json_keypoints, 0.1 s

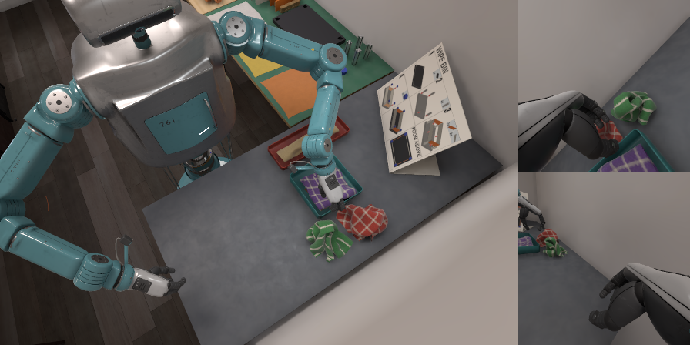R 497 -236 922, -9 42 -90, 92 38 9, 17, tips 15 25 124, 15 69 125, 7 43 75. L 538 288 893, 3 7 -100, -100 0 -3, 34, tips 15 -23 124, 21 -72 125, 4 -72 125. Base. Camera 719 -42 1781, -40 19 -90, 52 86 -5
{"right": {"points": [507.4, -286.1, 1030.6, 480.1, -243.0, 920.5, 513.7, -229.0, 923.7], "thumb": [15.0, 24.6, 124.4], "index": [15.5, 69.0, 125.4], "middle": [6.7, 43.3, 74.7]}, "left": {"points": [534.1, 279.7, 1012.4, 510.8, 287.6, 891.9, 564.7, 287.6, 893.5], "thumb": [15.1, -22.9, 124.3], "index": [21.0, -71.9, 125.2], "middle": [4.0, -71.6, 125.4]}, "base": [0.0, 0.0, 0.000]}

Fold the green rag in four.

{"right": {"points": [507.6, -286.4, 1030.5, 480.1, -243.3, 920.4, 514.1, -229.2, 923.7], "thumb": [15.0, 24.1, 124.4], "index": [15.4, 69.3, 125.4], "middle": [6.6, 43.3, 74.8]}, "left": {"points": [542.4, 238.1, 1014.0, 519.8, 250.9, 893.7, 574.0, 251.8, 895.9], "thumb": [15.1, -21.9, 124.3], "index": [21.0, -70.5, 125.2], "middle": [3.9, -72.1, 125.4]}, "base": [-0.1, 0.0, 0.000]}
